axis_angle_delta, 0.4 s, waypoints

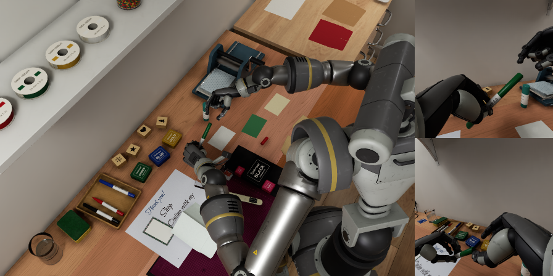R 489 369 201, -53 52 -67, 62 78 11, 16, tips 13 19 104, 12 60 105, 5 36 62, -8 33 55, -18 33 50. L 424 432 124, 65 -30 -70, -62 -74 -26, 6, tips 13 -30 104, 18 -49 106, 4 -48 105, -10 -47 102, -23 -43 92. Camera -279 543 1267, 54 -11 -84, -21 -98 -1

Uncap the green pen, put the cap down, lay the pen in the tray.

right position: -0.7 0.7 -0.8; gripper: 1.5; thumb: 0.0 0.0 0.0; index: 0.0 -0.1 0.0; middle: 0.0 -0.1 -0.1; ring: 0.0 0.0 0.0; little: 0.0 0.0 0.0
left position: -0.1 0.1 0.1; rotation: -0.33 0.48 0.81 1.9; gripper: 0.0; thumb: 0.3 -4.1 -2.8; index: -0.3 2.8 -1.7; middle: 0.0 1.3 -0.7; ring: 0.0 0.5 -0.3; little: 0.0 0.0 0.0
